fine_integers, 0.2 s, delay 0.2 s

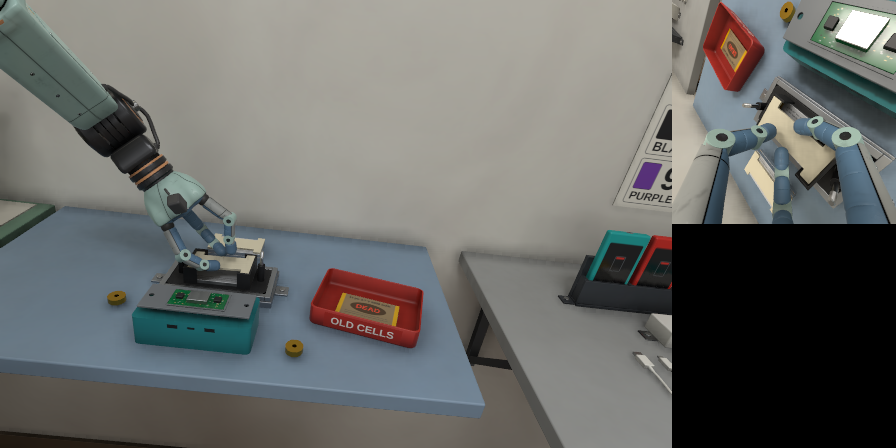R 537 -210 914, -3 -63 -78, 2 77 -63, 27, tips 0 -18 144, 21 9 146, -22 9 146. Camera -53 -348 1275, 90 -7 -44, -2 -99 12
53674,-21033,91395,-469,-29439,10474,2712,0,-1825,14431,2144,868,14596,-2153,891,14589

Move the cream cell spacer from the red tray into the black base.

53625,-21011,90028,-462,-29433,10462,1202,0,-1816,14431,1332,739,14325,-1356,758,14325
